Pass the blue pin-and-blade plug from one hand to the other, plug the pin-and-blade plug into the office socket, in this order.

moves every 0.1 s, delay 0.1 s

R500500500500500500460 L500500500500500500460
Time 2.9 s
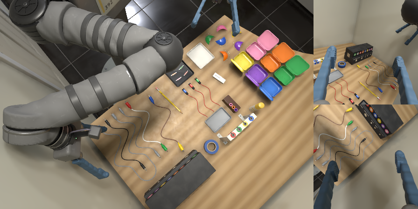C579 R460665246537590477515469406124e504623306 L546657341482507402402491517124e541701471

R505501494496494501460 L496508499500503501460
R514501484490483503460e502513501 L490521498499509502460
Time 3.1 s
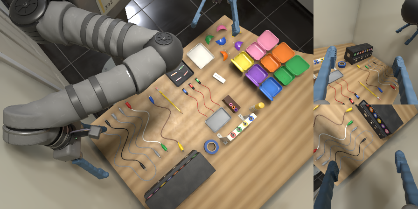C579 R460665246537590477515469406124e504623306 L546657341482507402402491517124e541701471

R524503475483472505500e502525500 L483534498497514505500
R531503469478465506460e502533500 L479541499495516510500
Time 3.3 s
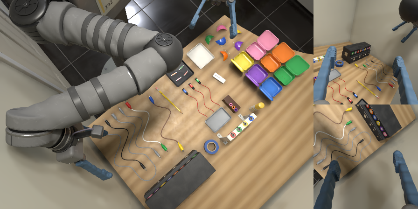C579 R462665243538589475526464410105e504624306 L544661341477506403403489523119e540701471

R536505467474459507460e501538501 L478540502492515519460
R542505466470454508460e500539501 L480537505490511530460
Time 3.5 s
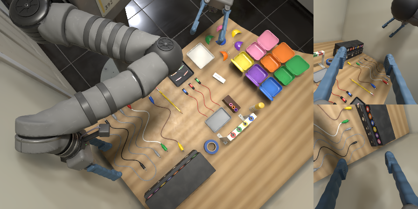C579 R469666236541587471551452428084e504633306 L540670341465499406408482535068e532706471

R546508467467450509460e499540502 L485530507491506540464
R549509470466448510460e498538503 L492524506494501548500
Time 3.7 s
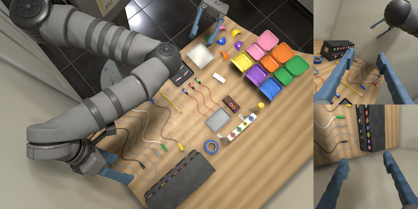C579 R477667230545583468570445455052e504639306 L537676342462485409416465541032e521712469

R549510475465447510478e497535504 L498518504499499552500
R549511479464447510500 L501515502503499554500
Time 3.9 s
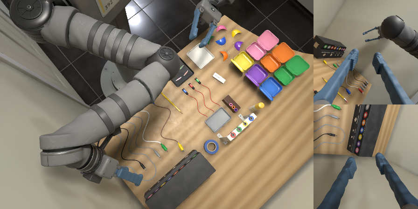C579 R483668226549581467580444482044e504642307 L536678343467475409425448541032e515714469

R547512484463448509500 L501513500505499554500
R546512487462449509500 L500511497506500554500
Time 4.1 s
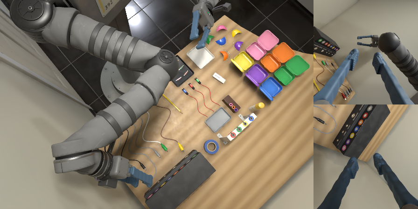C579 R494671222556576467582451528030e503650307 L536681343479467408452422539032e500717468

R543513491462449509500 L498511494507500554500
R541514495461450509500 L496511492507501554500
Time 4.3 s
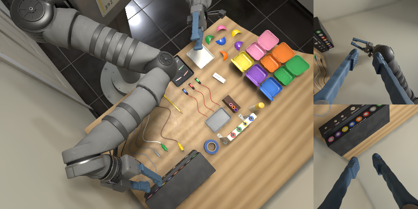C579 R499672221561573468575461553030e503652308 L536683342487465407472411537032e496717469

R537514498460450508500 L493512489507501552500e478494511
R533515500459451508500 L491513487507500549500e491493514
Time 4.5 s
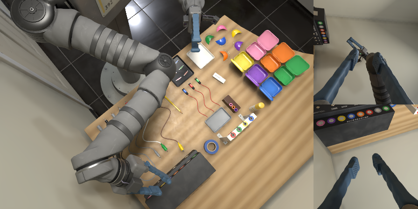C579 R506675220566569471556480580030e502655308 L536685341498467406502406533032e491716470

R529515502458452508500 L490514485508499543500e510492517
R526515504458453508500 L490514484508498535500
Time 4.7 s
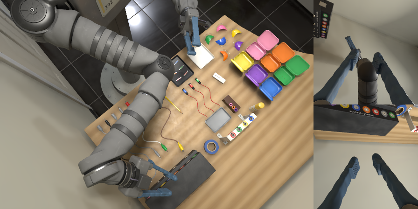C579 R512677220571566475531503595030e501658308 L534687338507471405529409530032e488716472

R522515506457454507500 L489512483507497527500
R519514506457455507500 L491513485507496521500e598477515
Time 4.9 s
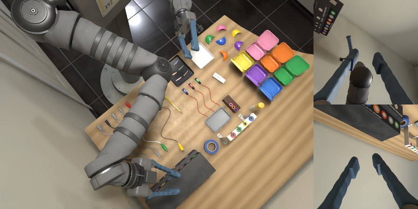C579 R517680221574564479503528596030e500662308 L532689335513478403546415526032e492714475

R515514507457455506500 L491517486509495516500e594478502
R512513507456456506500e479536492 L491525485512494512500e569487487
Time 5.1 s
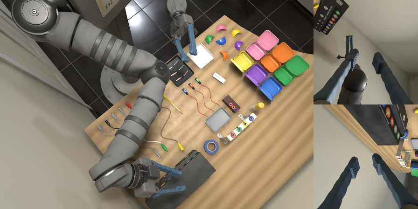C579 R520682222576562484477550583030e498666307 L530691332517482403556421525032e507711478

R508513507455456506500 L486531479517494507500e546498472
R506513507454456506500 L481537475521494501500e530508461
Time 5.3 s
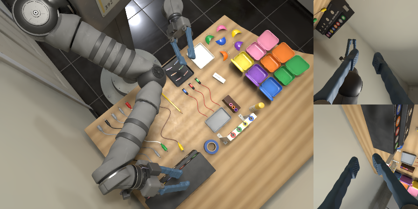C579 R522685223578561488456568559030e495672306 L529695330522490403561423521032e521708477

R504511506454456507500e464544487 L475542472526495492500
R503511506453457507500e460543486 L470546470531498482500
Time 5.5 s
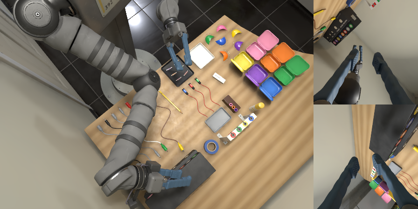C579 R523687225578562492439578516030e488683303 L524703324527506404559420512032e527710467

R502509507453457506500 L465546470534502473500
R502508508453457506500 L463545472536507466500
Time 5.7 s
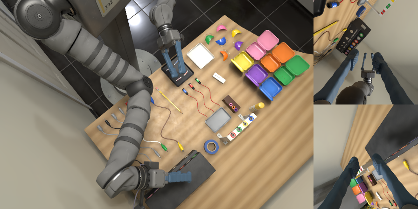C579 R523688225577564494436576488030e484686302 L520709320528516405551414500032e528712462

R501505509453457505500 L463540476535511461500
R502504510453457505500 L465535480534515459500
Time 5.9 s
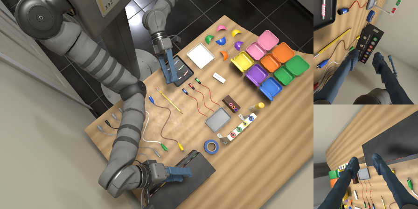C579 R524690227576565496441565452030e477692300 L514717315529530409532407480032e529715451

R502503514453457505500 L468529484533517458500e500505440
R502503519454457504500e473520498 L470524486531519458500
